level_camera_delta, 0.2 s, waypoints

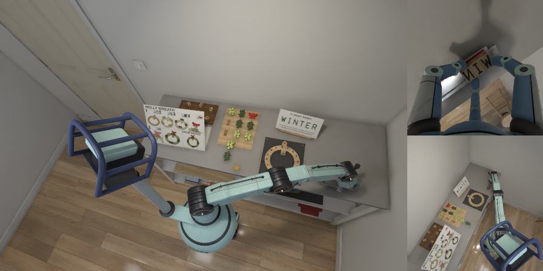R 571 1380 365, 31 95 -1, 18 -6 -98, 49, tips 0 -27 147, 38 22 147, -23 13 147. Base. Camera 2266, -15 87 47, 99 17 0

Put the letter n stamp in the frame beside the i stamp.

R498492501501499499503t500496500i497498500m496502500 B500500500
